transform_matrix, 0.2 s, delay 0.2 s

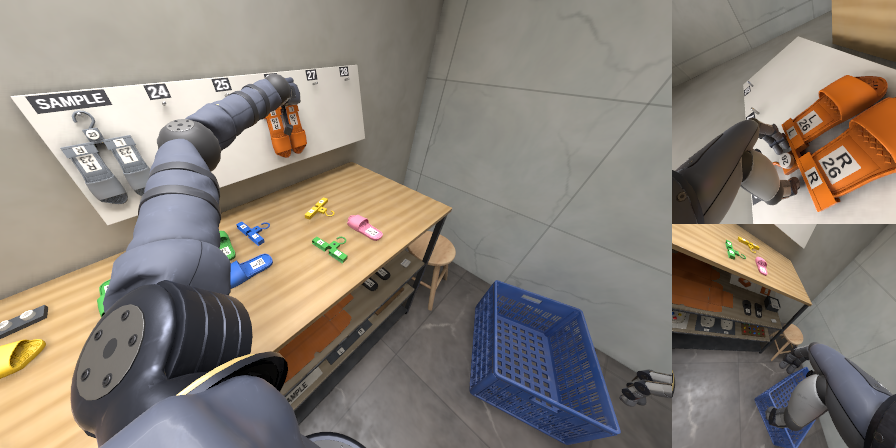R 462 -230 129, 1 2 -100, 65 76 2, 60, tips 15 9 124, 24 84 125, 6 84 125, -10 40 66, -21 39 59. L 610 820 366, 8 96 -28, -100 8 0, 43, tips 15 -17 124, 24 -76 125, 6 -74 125, -10 -41 59, -22 -41 53. Base. Head 44 40. Camera 111 59 544, 55 53 -64, 70 -72 0
right matrix: -0.761 0.648 0.006 0.462 0.648 0.761 0.023 -0.230 0.010 0.021 -1.000 0.129; gripper: 0.060; thumb: 0.015 0.009 0.124; index: 0.024 0.084 0.125; middle: 0.006 0.084 0.125; ring: -0.010 0.040 0.066; little: -0.021 0.039 0.059
left matrix: -0.024 -0.997 0.078 0.610 -0.277 0.082 0.957 0.820 -0.961 0.001 -0.278 0.366; gripper: 0.043; thumb: 0.015 -0.017 0.124; index: 0.024 -0.076 0.125; middle: 0.006 -0.074 0.125; ring: -0.010 -0.041 0.059; little: -0.022 -0.041 0.053
base: 0.000 0.000 0.000
head: 0.769 0.697

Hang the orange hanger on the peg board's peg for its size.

right middle: 0.006 0.085 0.125; ring: -0.010 0.040 0.065
left matrix: -0.027 -0.997 0.078 0.609 -0.280 0.082 0.956 0.795 -0.960 0.004 -0.281 0.377; gripper: 0.042; thumb: 0.015 -0.018 0.124; index: 0.024 -0.075 0.126; middle: 0.006 -0.076 0.125; ring: -0.010 -0.040 0.064; little: -0.022 -0.040 0.058
